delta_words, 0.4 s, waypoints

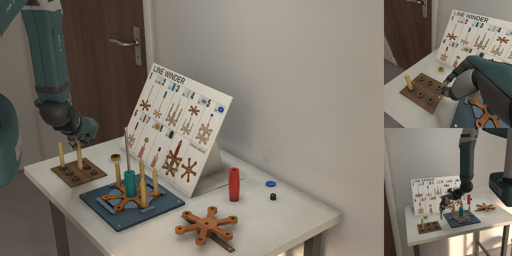R -340 646 1387, -35 86 38, 74 0 67, 1, tips 15 35 124, 16 58 126, 7 44 67. Camera 1538, -1 40 92, 100 3 0

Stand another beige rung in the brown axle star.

R right 70 down 10 near 80 cw 11 close 1t501510497i502491497m500500497
